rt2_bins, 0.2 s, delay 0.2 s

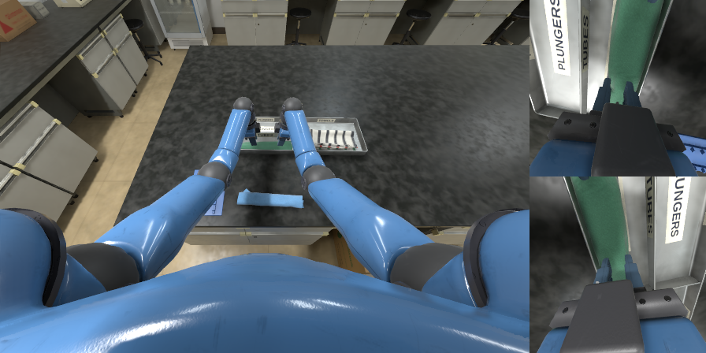R 699 -79 840, 12 12 -98, 99 -2 12, 27. L 701 55 839, 12 -12 -99, -99 2 -12, 26. Base. Head 0 60. Camera 97 0 1519, 50 0 -87, 0 -100 0

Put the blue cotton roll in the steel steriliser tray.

0 128 128 128 128 128 128 205 128 128 128 128 128 128 206 128 128 128 128 128
